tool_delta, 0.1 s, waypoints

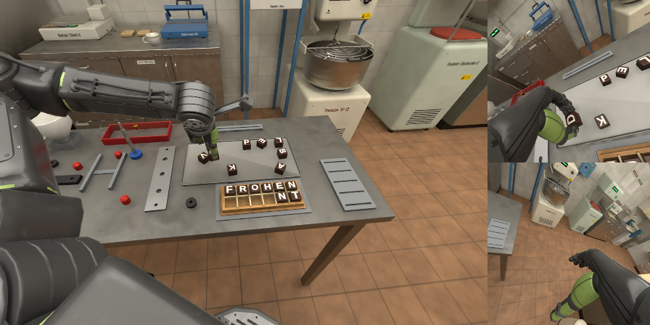R 533 142 67, 0 100 0, 45 0 89, 96, tips 15 -12 123, 21 106 124, 4 106 125, -13 107 122, -28 104 102. L -88 393 420, 8 100 -4, 30 -6 -95, 24, tips 15 -26 124, 24 -65 126, 7 -66 125, -10 -42 57, -22 -41 52. Base. Head 27 47. Camera 490, 0 73 69, 100 0 0

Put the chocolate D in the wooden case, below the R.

R500500500500500500500 L505514500498500521486t501492498i499505499m499502499r500500500l501501501 B500500500 E499500
